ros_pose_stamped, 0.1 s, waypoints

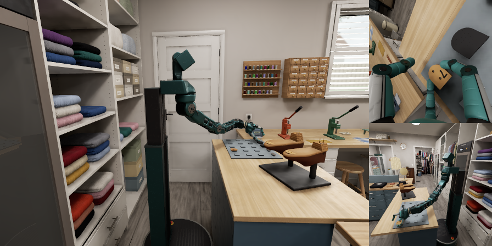R 675 400 956, 67 1 -75, -75 -1 -67, 58, tips 0 -46 152, 28 16 153, -29 17 153. Base. Camera 161 -1211 1433, -7 98 -21, 100 7 -2
pose: {position: {x: 0.6754, y: 0.4003, z: 0.9565}, orientation: {x: -0.667, y: 0.654, z: -0.250, w: 0.254}}
gripper: {position: 0.0580}
thumb: {thumb_x: 0.0000, thumb_y: -0.0460, thumb_z: 0.1523}
index: {index_x: 0.0283, index_y: 0.0163, index_z: 0.1530}
middle: {middle_x: -0.0288, middle_y: 0.0166, middle_z: 0.1534}
base: {forward: 0.0000, left: 0.0000, turn_left: 0.000}

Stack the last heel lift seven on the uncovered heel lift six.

pose: {position: {x: 0.6753, y: 0.4002, z: 0.9565}, orientation: {x: -0.664, y: 0.656, z: -0.249, w: 0.257}}
gripper: {position: 0.0432}
thumb: {thumb_x: 0.0000, thumb_y: -0.0461, thumb_z: 0.1523}
index: {index_x: 0.0161, index_y: 0.0095, index_z: 0.1490}
middle: {middle_x: -0.0157, middle_y: 0.0093, middle_z: 0.1490}
